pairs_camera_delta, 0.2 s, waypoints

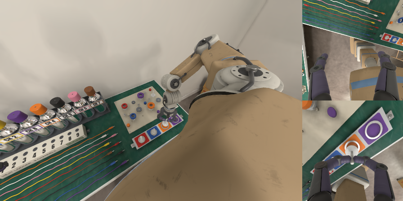R 98 133 654, 0 63 77, 98 15 -13, 3, tips 0 -11 129, 0 8 130. L -331 165 146, 0 63 77, 65 -59 48, 126, tips 0 75 146, 0 -74 147. Base. Head -49 51. Camera 666, 0 -63 -77

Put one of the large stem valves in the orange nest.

R: position x=+0 y=+11 z=+14 rotation rx=+0.0 ry=-1.8 rz=-2.1 grip=-3 thumb thumb_x=+0 thumb_y=+5 thumb_z=-3 index index_x=+0 index_y=-9 index_z=-5 | L: position x=-1 y=+0 z=+1 | base forward=+0 left=+0 turn_left=+0.0 | head pan=+0.1 tilt=+0.0
